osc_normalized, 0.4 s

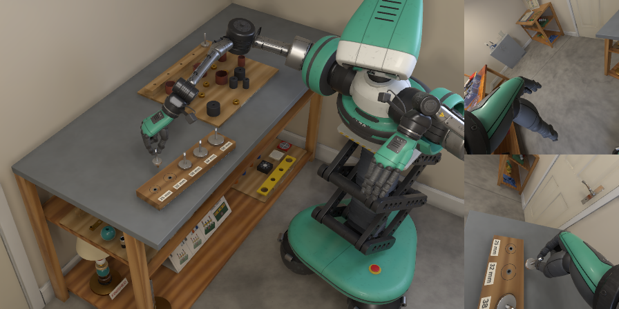R 673 -390 133, 3 -3 -100, 94 -34 3, 0, tips 15 38 124, 16 56 126, 7 45 63, -10 42 56, -22 41 51. L 441 250 308, 0 0 -100, -100 0 0, 96, tips 15 12 123, 21 -106 124, 4 -106 125, -13 -107 122, -28 -104 102. Base. Camera 1440 750 1337, -52 -54 -67, -73 69 1

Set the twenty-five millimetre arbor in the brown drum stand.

[0.262, 0.251, -0.072, -0.003, -0.017, -0.014, 1.00, 0.000, 0.000, 0.000, 0.000, 0.000, 0.000, 0.000, 0.000, 0.000, 0.000, 0.000, 0.000, 0.000, 0.000, 0.000, 0.000, 0.000, 0.000, 0.000, 0.000, 0.000, -1.00, 0.000, 0.000, 0.000, 0.000, 0.000, 0.000, 0.000, 0.000, 0.000, 0.000, 0.000, 0.000, 0.000, 0.000, 0.000, 0.000, 0.000, 0.000]
